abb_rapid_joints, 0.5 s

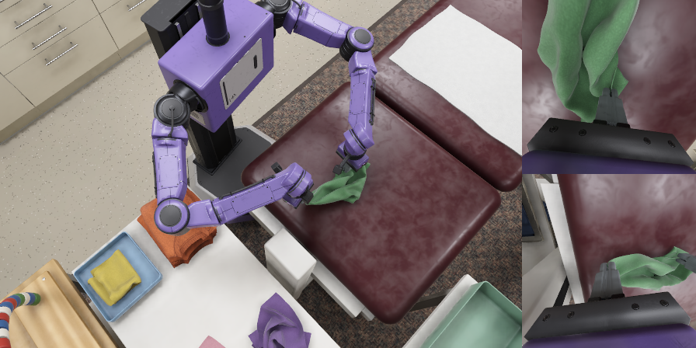R joints 72 54 103 114 -67 -100 90, 467 -158 842, 6 17 -98, 1 99 17, 2. L joints 75 22 95 84 42 107 -76, 524 48 789, 0 0 -100, -97 24 0, 2. Torso joints 671. Base. Camera 654 -547 2024, -26 30 -92, 80 60 -4
T_ROB_R: MoveAbsJ [72.3,53.8,103.4,114.1,-66.6,-100.5,90.4], vmax, fine, tool0;
T_ROB_R: g_MoveTo 1.9;
T_ROB_L: MoveAbsJ [74.8,22.1,95.4,84.3,41.9,107.2,-76.4], vmax, fine, tool0;
T_ROB_L: g_MoveTo 1.8;
Set_torso [670.6];
Set_base [0.0,0.0,0.0];

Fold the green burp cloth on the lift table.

T_ROB_R: MoveAbsJ [79.0,52.7,102.9,111.6,-61.3,-100.2,105.4], vmax, fine, tool0;
T_ROB_R: g_MoveTo 0.0;
T_ROB_L: MoveAbsJ [83.7,25.5,96.8,87.6,45.3,113.2,-78.7], vmax, fine, tool0;
T_ROB_L: g_MoveTo 0.0;
Set_base [0.1,0.0,0.0];
